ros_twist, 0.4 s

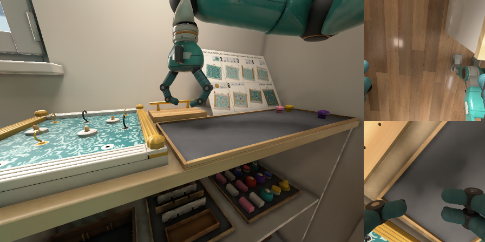R 475 -170 864, 1 0 -100, -71 -71 0, 36, tips 0 -28 129, 12 26 131, -12 26 130. L 330 396 954, -2 7 -100, 2 -100 -7, 126, tips 0 75 145, 12 -74 147, -12 -74 147. Base. Head -23 17. Camera 178 -36 922, 88 -37 -30, -39 -92 0

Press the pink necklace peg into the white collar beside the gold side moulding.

right_twist: {linear: {x: 0.003, y: -0.279, z: 0.000}, angular: {x: 0.00, y: 0.00, z: 0.00}}
right_gripper: {position: 0.036}
right_thumb: {thumb_x: 0.000, thumb_y: 0.000, thumb_z: 0.000}
right_index: {index_x: 0.000, index_y: 0.000, index_z: 0.000}
right_middle: {middle_x: 0.000, middle_y: 0.000, middle_z: 0.000}
left_twist: {linear: {x: 0.000, y: 0.000, z: 0.000}, angular: {x: 0.00, y: 0.00, z: 0.00}}
left_gripper: {position: 0.126}
left_thumb: {thumb_x: 0.000, thumb_y: 0.000, thumb_z: 0.000}
left_index: {index_x: 0.000, index_y: 0.000, index_z: 0.000}
left_middle: {middle_x: 0.000, middle_y: 0.000, middle_z: 0.000}
cmd_vel: {linear: {x: 0.000, y: 0.000}, angular: {z: 0.000}}
head: {pan: 0.00, tilt: 0.00}
